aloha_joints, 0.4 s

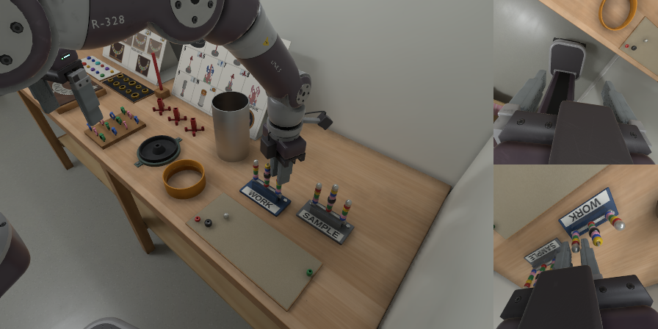R joints 26 58 23 59 -1 40 -164, 507 -412 105, 0 -1 -100, 66 75 -1, 19. L joints -40 23 8 109 0 39 40, 347 -54 293, 0 0 -100, 0 -100 0, 94. Torso joints 870. Base. Camera 50 -518 592, 66 27 -70, 37 -93 -1
[-0.703, 0.408, 0.144, 1.909, -0.001, 0.681, 0.703, 1.00, 0.459, 1.020, 0.403, 1.024, -0.013, 0.693, -2.869, 0.20, 0.870, 0.000, 0.000, 0.000]

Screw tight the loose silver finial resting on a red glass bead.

[-0.702, 0.408, 0.144, 1.909, 0.000, 0.681, 0.702, 1.00, 0.458, 1.019, 0.402, 1.025, -0.011, 0.696, -2.914, 0.00, 0.870, 0.000, 0.000, 0.000]
